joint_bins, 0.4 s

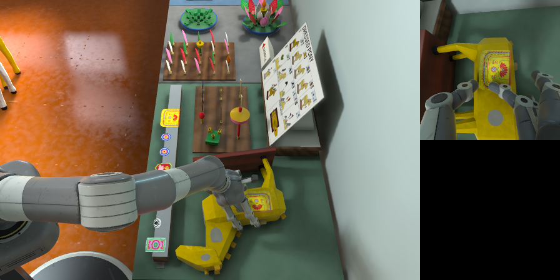R joints 52 62 48 104 -109 29 172, 711 -147 109, 50 -1 -87, -41 -88 -23, 21, tips 0 -37 176, 30 94 176, 0 7 176, -30 94 177. Torso joints 792. Base. Camera 279 -698 1266, 31 55 -78, 87 -50 -1

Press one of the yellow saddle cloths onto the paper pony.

128 128 128 128 129 128 127 63 128 122 128 128 128 128 128 129 128 128 128 128 128 128 128 128
